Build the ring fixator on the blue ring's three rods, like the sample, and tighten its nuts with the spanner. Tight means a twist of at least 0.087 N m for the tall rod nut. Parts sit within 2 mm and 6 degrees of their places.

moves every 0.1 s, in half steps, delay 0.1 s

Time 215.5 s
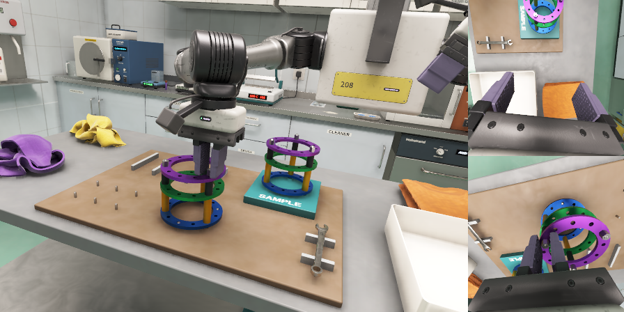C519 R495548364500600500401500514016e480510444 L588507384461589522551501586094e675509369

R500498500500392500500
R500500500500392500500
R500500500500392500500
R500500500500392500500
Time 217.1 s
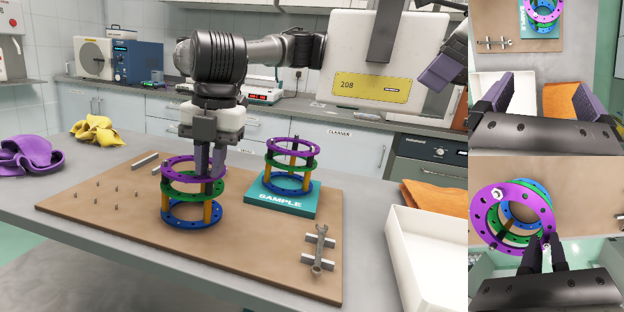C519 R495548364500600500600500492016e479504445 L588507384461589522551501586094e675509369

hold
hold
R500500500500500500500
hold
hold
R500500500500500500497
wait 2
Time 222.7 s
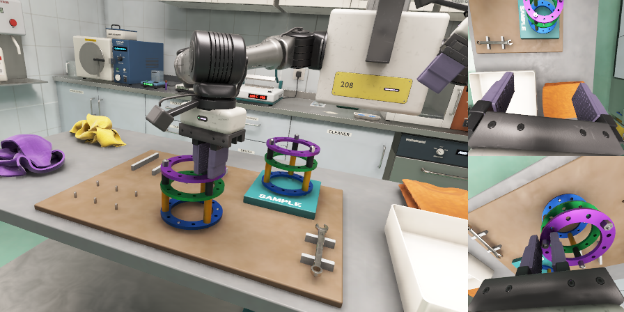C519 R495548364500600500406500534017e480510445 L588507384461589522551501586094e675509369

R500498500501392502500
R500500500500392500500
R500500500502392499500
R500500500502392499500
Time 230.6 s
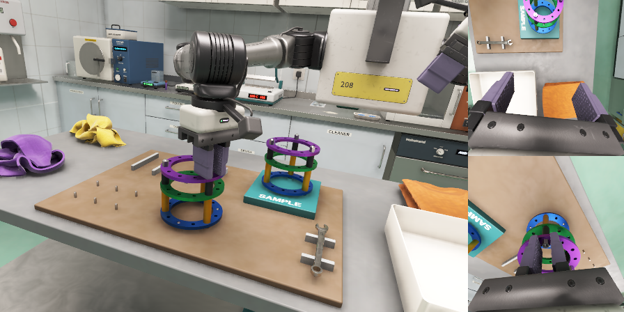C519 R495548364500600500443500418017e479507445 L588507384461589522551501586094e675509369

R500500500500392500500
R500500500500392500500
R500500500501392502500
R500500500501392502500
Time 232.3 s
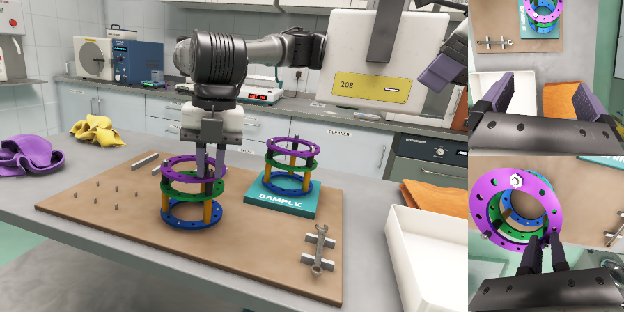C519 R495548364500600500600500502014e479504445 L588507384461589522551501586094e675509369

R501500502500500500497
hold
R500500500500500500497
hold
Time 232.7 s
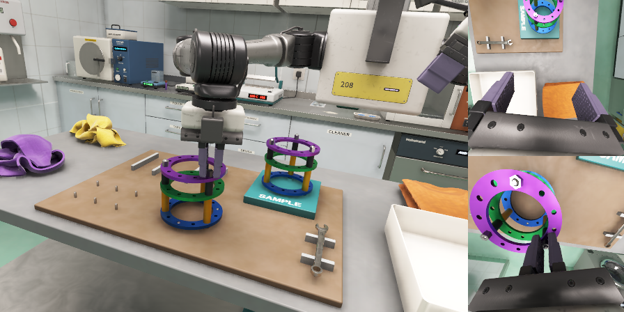C519 R495548364500600500600500502009e479504445 L588507384461589522551501586094e675509369

hold
R500500500500506500500
R500500500500540500500
R500500500500578500496
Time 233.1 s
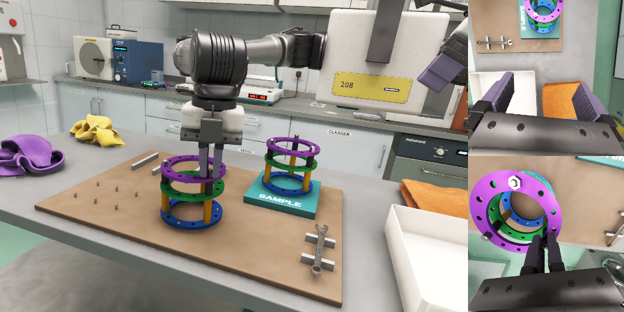C519 R495548364500600500600500490009e479504445 L588507384461589522551501586094e675509369

R500500500500598500509
R499500498500600500500
R499500498500600500500
R498500501500600500500
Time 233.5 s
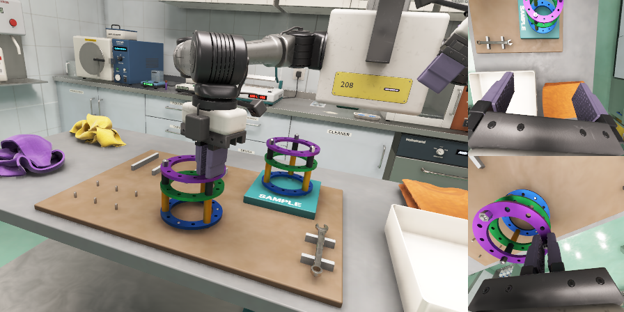C519 R495548364500600500567500426009e479505444 L588507384461589522551501586094e675509369

R498500501500600500500
R498500501500602500500
R498500501500602500500
R498500501500600500500
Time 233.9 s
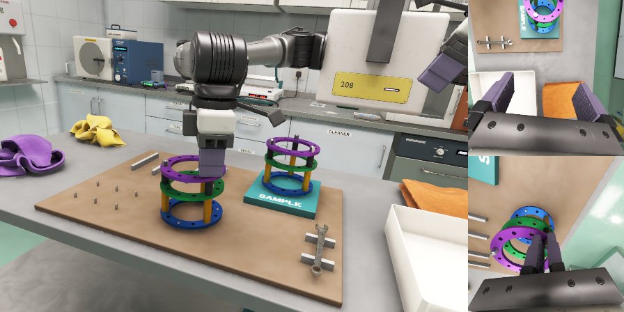C519 R495548364501600500498500400010e479506445 L588507384461589522551501586094e675509369

R498502501501600502500
R500502500501600502500
R500502500500602500500
R499502503500600500500
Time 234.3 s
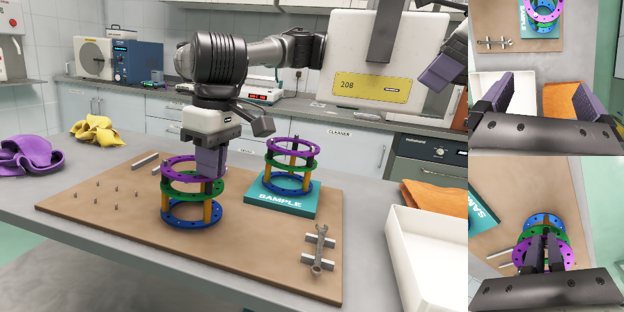C519 R495548364500600500431500428010e480507444 L588506384461589522551501586094e675509369

R499502503500600500500
R499502503500602500500
R501502502501600502500
R501502502501592502500
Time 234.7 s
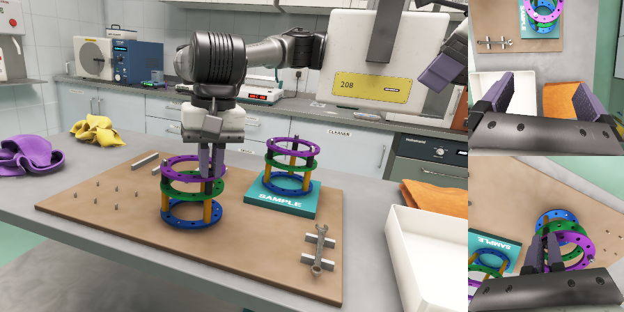C519 R495548364500600500400500495010e480509444 L588506384461589522551501586094e675509369

R501502502500558500500
R501502502500522500512
hold
hold
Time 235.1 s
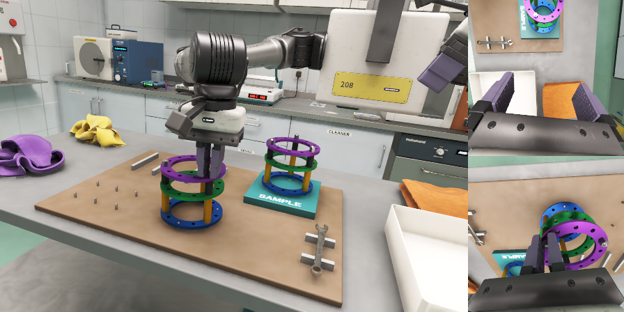C519 R495548364500600500402500521010e480509444 L588506384461589522551501586094e675509369

hold
hold
R500498500
hold
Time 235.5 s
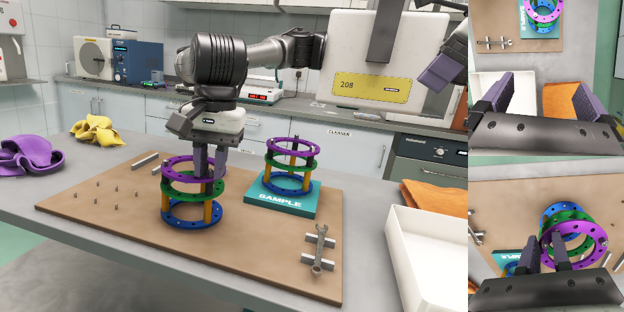C519 R495549364500600500402500521022e480509445 L588506384461589522551501586094e675509369

hold
hold
R504470498500472500508
R507442496500442500500
R519444492500420500500
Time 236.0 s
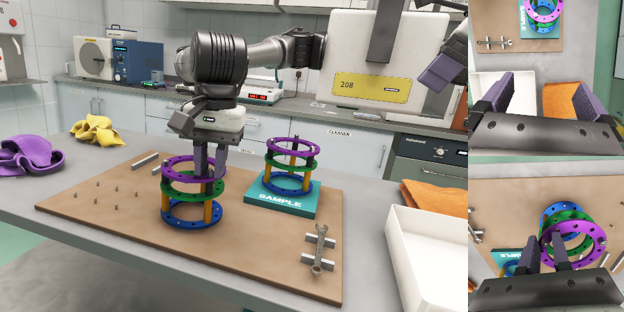C519 R495544364500600500400500507022e480506444 L588507384461589522551501586094e675509369

R533468490502408499500
R548500488502402499500
R556522486500400500500
R561538484500398500500
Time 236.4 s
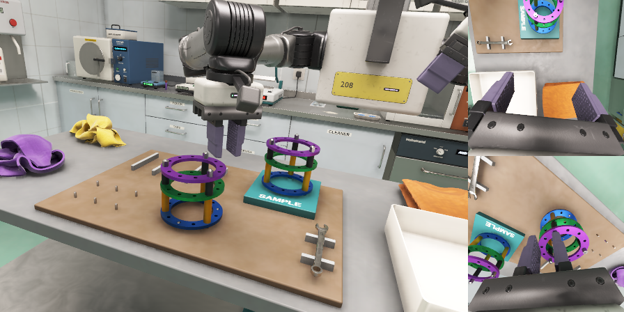C519 R503540362500600500419500442030e483504440 L588507384461589522551501586094e675509369

R562544481502398499500
R564546480502400499500
R565544482500400500500
R563544483499398498500
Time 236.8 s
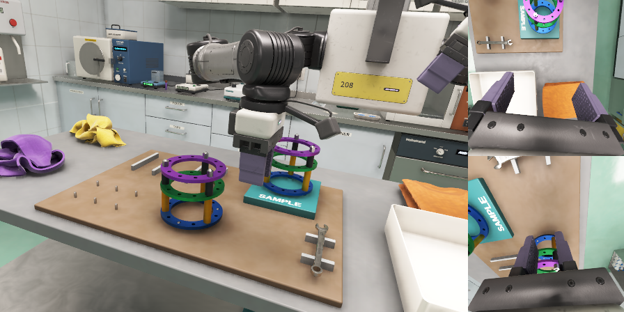C519 R517549358500600501481501402030e490508434 L588507384461589522551501586094e675509369

R563544483499398498500
R563546483500400500500
R565544482500400500500
R562544481500402500500
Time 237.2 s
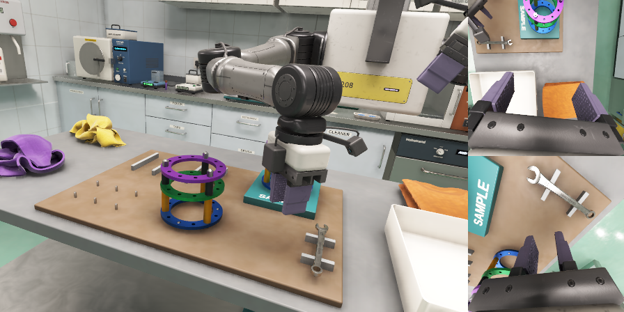C519 R531559354500600500553500415030e498511428 L588507384461589522551501586094e675509369

R559540483500408500500
R544530488500430500500
R526518493500456500500
R510508497500480500500
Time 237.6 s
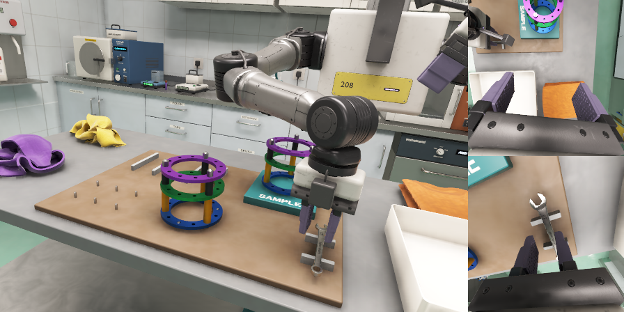C519 R542566351500600500591500460030e505513423 L588507384461589522551501586094e675509369

R504502498500494500500
hold
hold
R500512500
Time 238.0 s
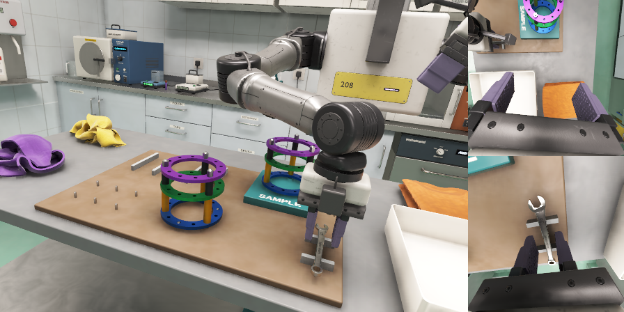C519 R543567351500600500594500465030e505513423 L588507384461589522551501586094e675509369

R500522500
R501524502
R500516500499500498500
R500508500
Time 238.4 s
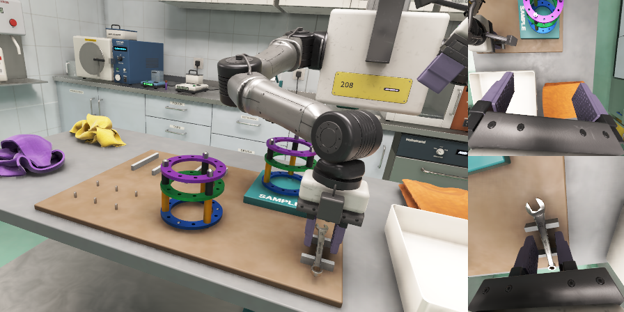C519 R543571351500600500594500465030e506516423 L588507384461589522551501586094e675509369

hold
hold
R500500500500500500470
hold
hold
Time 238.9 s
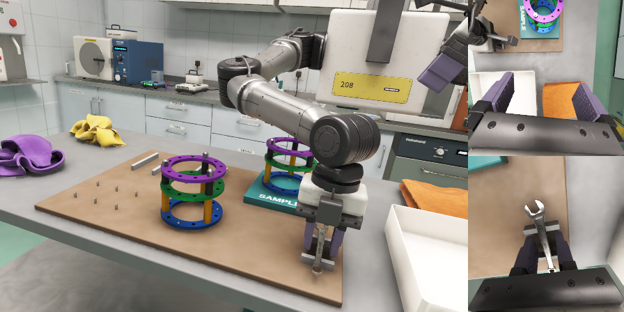C519 R543572351500600500594500465030e506516423 L588507384461589522551501586094e675509369

hold
hold
hold
hold
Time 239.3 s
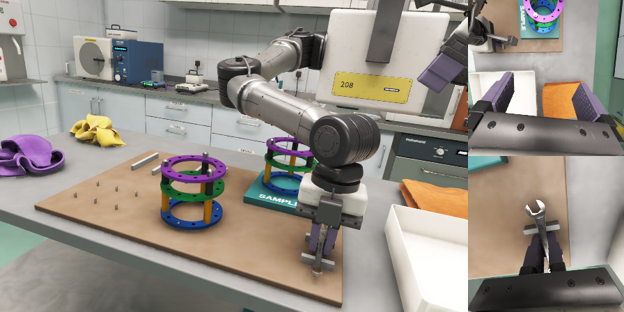C519 R543571351500600500594500465010e506516423 L588507384461589522551501586094e675509369

hold
R500496500
R498470501500506500500
R495440503500514500500
R481418508500522500500
R465412516500528500500
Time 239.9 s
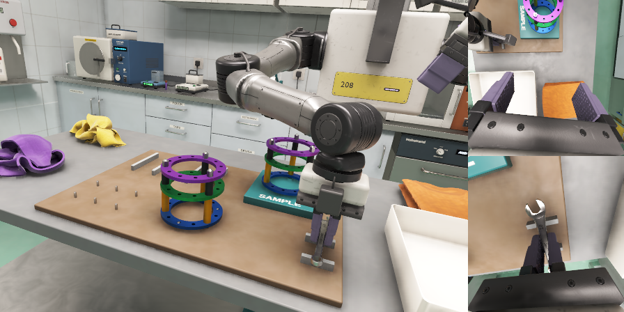C519 R542563351500600500591500458010e503510424 L588507384461589522551501586094e675509369

R443426525500532500500
R426444535500534500500
R413462541502534499500
R410472543502534499500
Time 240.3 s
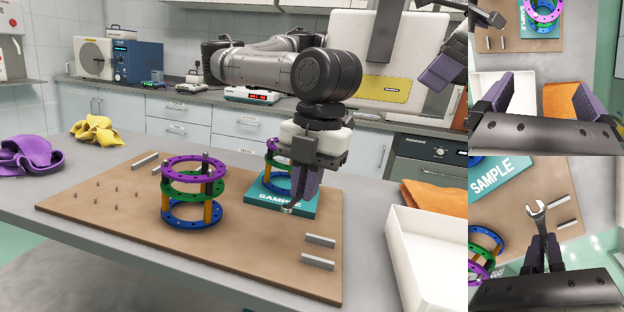C519 R529548357500600499578499438010e490504432 L588507384461589522551501586094e675509369

R408478544500534500500
R408478544501534502500
R408478544501536502500
R408478544500536500500
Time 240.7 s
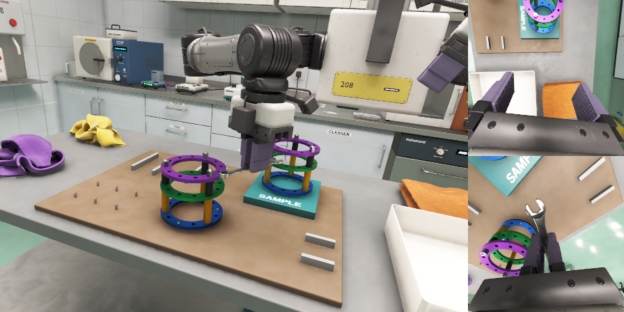C519 R509543367500600500560500420010e479502445 L588507384461589522551501586094e675509369

R408478544500534500500
R408478544502534499500
R410480543502534499500
R417486539500532500500
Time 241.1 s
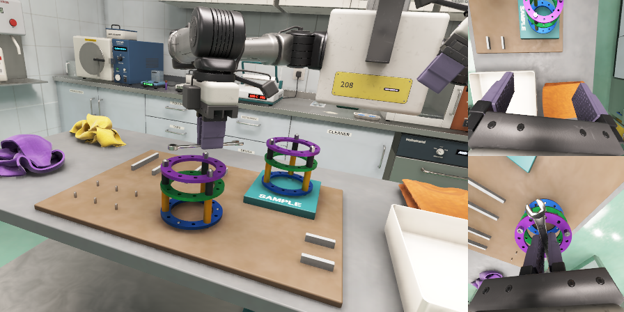C519 R489539376501600500537500407010e470500457 L588507384461589522551501586094e675509369

R436506529500528500500
R458528520500522500500
R480540508501514502500
R493538504501508502500
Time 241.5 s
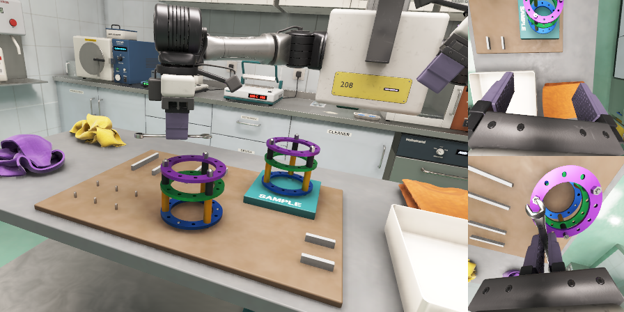C519 R476541382501600500518500402010e468502463 L588507384461589522551501586094e675509369

R500522500
R500508500
hold
hold
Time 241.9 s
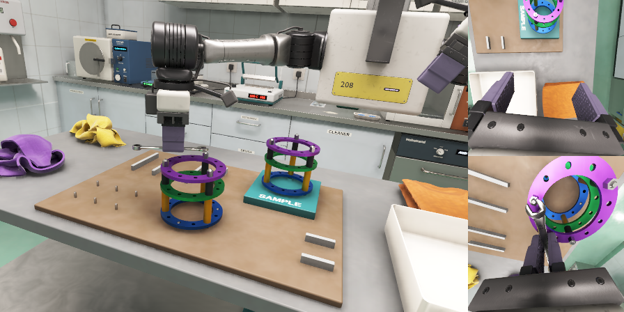C519 R476545382500600500516500401010e468503463 L588507384461589522551501586094e675509369

R491506496
R485512492
R491516496498502501500
R499516498
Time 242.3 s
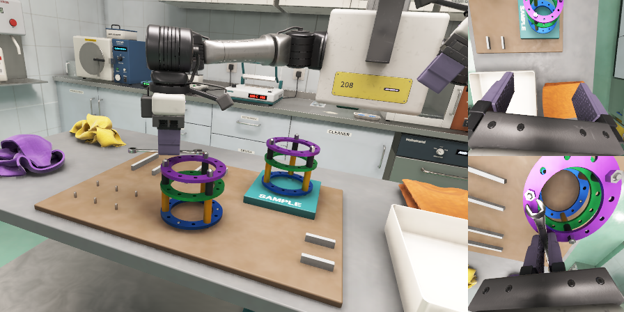C519 R474548381500600500515500401010e468504463 L588506384461589522551501586094e675509369

R503510501
R504504503
R502500504
R500500504
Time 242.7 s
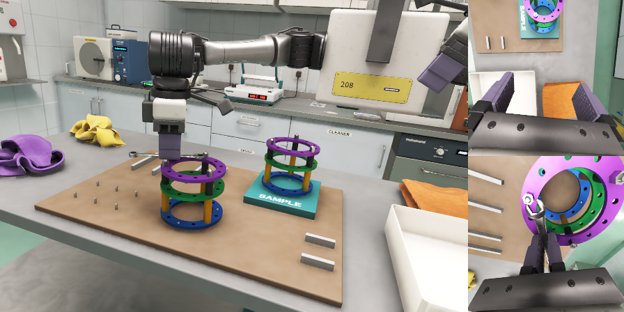C519 R474549382500600500515500401010e468504463 L588506384461589522551501586094e675509369

R502500508501508497500
R503500514501518497500
R505500518500526500500
R508500519500528500500
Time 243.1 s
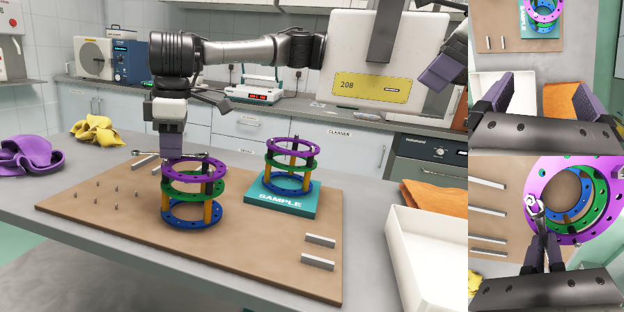C519 R475549384500600500503500400010e467504466 L588506384461589522551501586094e675509369

R509500513500522500500
R509500509500514500500
R506500503
hold
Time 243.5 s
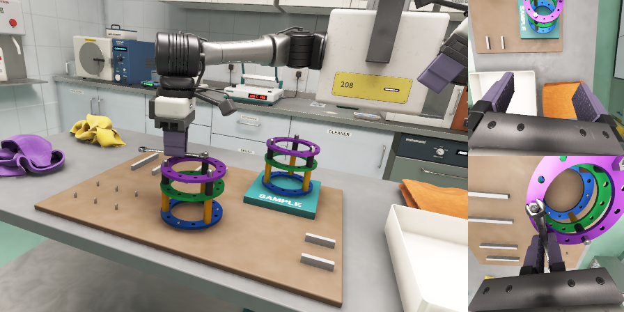C519 R477549386500600499491499400010e466505468 L588507384461589522551501586094e675509369

R500498500
hold
R501500502500502500500
R501500506500514500500
R500500513500526500500
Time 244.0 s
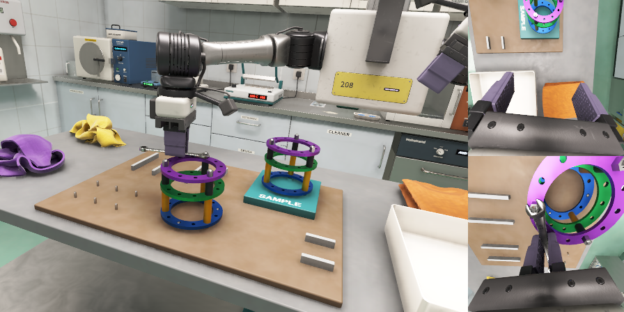C519 R477549387500600500487500401010e466505468 L588507384461589522551501586094e675509369

R502500517500532500500
R504500516502534499500
R504500516502534499500
R506500515500532500500
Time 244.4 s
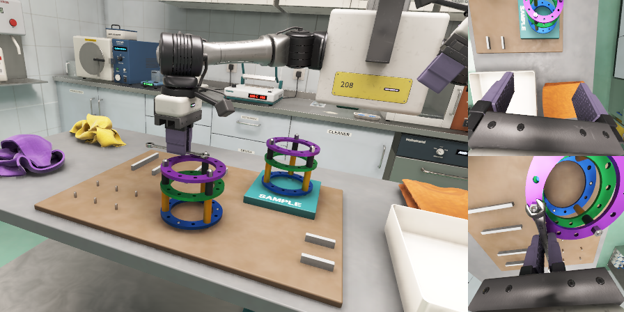C519 R478549390500600500463500407010e465505471 L588507384461589522551501586094e675509369

R506500515500532500500
R507500514500534500500
R507500514500534500500
R509500513500534500500
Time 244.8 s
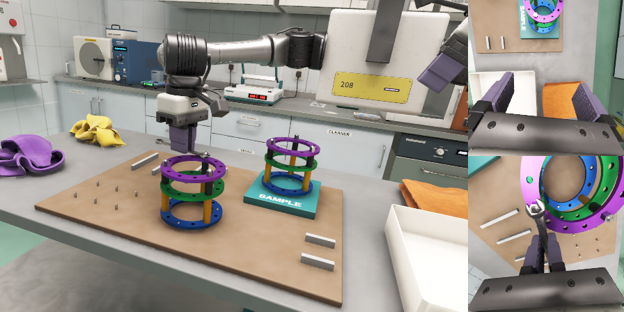C519 R479549394500600500441500419010e464505474 L588507384461589522551501586094e675509369

R509500513500534500500
R511500512500534500500
R511500512500534500500
R512500510500530500500
